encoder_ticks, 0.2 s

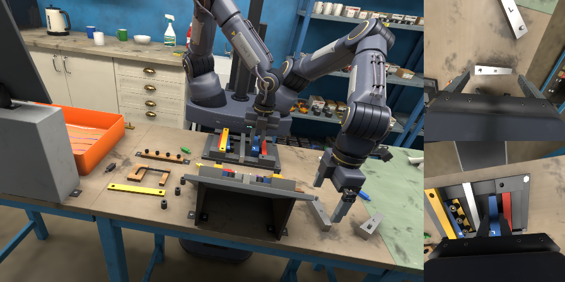R joints -34 49 13 105 -34 47 74, 348 74 53, 0 0 -100, 5 100 0, 20. L joints 9 51 14 66 -33 67 -69, 602 245 70, 0 0 -100, 99 12 0, 110. Torso joints 580. Base. Camera 1085 -26 487, -85 -6 -52, -14 99 10
1663,2605,2196,3238,1663,2585,2891,20,2153,2630,2203,2802,1668,2810,1260,110,580,0,0,2048

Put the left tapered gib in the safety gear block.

1662,2610,2193,3238,1660,2578,2893,0,2153,2630,2203,2803,1668,2810,1260,110,581,0,0,2048
